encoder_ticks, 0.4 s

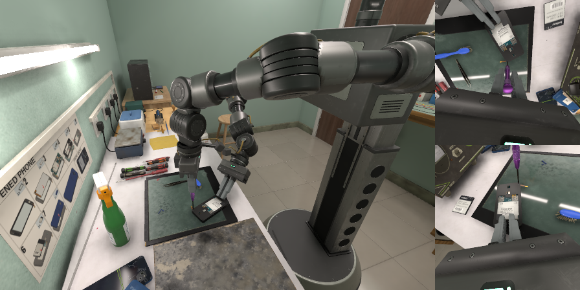R joints 62 6 -107 88 -8 -45 -91, 537 125 30, 57 53 -63, 68 -73 0, 8. L joints 93 10 -115 60 -70 14 131, 637 165 117, 0 0 -100, 18 98 0, 15. Torso joints 739. Camera 636 651 521, -14 -87 -48, -99 16 0
2757,2119,834,3053,1955,1533,1015,8,3103,2157,740,2726,1256,2213,3544,15,739

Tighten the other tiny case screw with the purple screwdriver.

2756,2118,835,3048,1949,1536,1017,9,3145,2134,612,2744,1351,2300,2961,0,739
